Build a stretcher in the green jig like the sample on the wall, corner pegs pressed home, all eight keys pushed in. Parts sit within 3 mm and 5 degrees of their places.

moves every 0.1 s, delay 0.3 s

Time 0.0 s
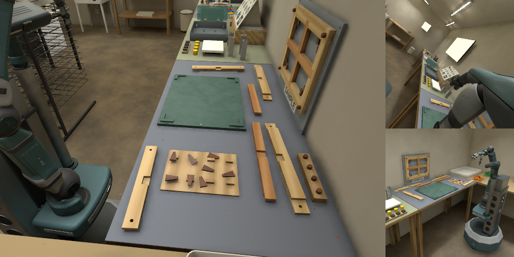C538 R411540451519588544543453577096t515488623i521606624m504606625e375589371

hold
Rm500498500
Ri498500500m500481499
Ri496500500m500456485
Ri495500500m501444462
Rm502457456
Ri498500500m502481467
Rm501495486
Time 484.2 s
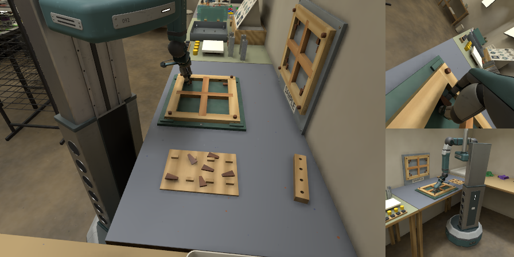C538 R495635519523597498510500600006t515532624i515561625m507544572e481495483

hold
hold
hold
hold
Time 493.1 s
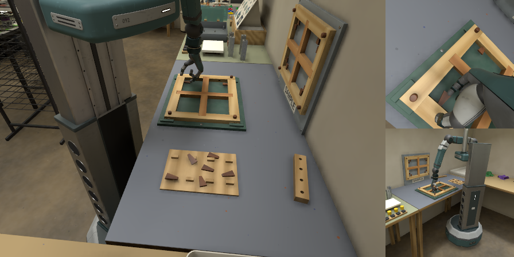C538 R494629519440580505580560493027t515517624i516575625m507544574e486490481

R492500499
R491499500
R490500500
R490501500
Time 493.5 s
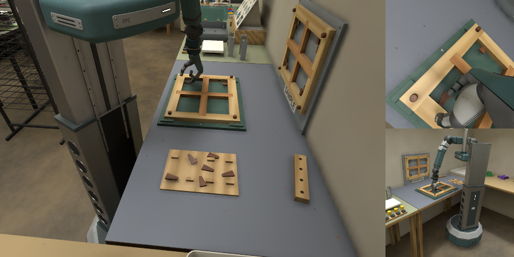C538 R493630519440580506580560493029t515517624i515578626m507544574e485490481

R491502499i502487499
Ri502484499
Ri502482498
Ri502480498
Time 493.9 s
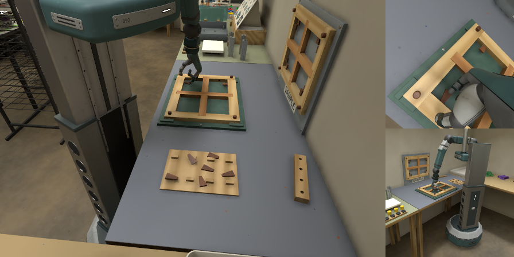C538 R491629519440580506580560493032t515517624i514584626m507544574e484488482

Ri502479498
Ri503478497
Ri503476497
Ri503475497
Ri503474496
Ri503473496
Ri503472496
Ri504470495
Ri504469495
R495503500i504468494
R497502500i503467494
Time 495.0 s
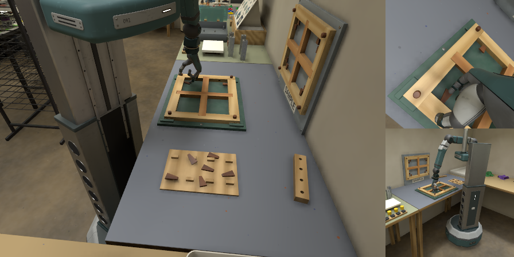C538 R491629519440580506580560493031t515517624i514583625m507544574e484489482

R500502500i503468493
R501501500i504469493
R503501500
R504501500i503484495
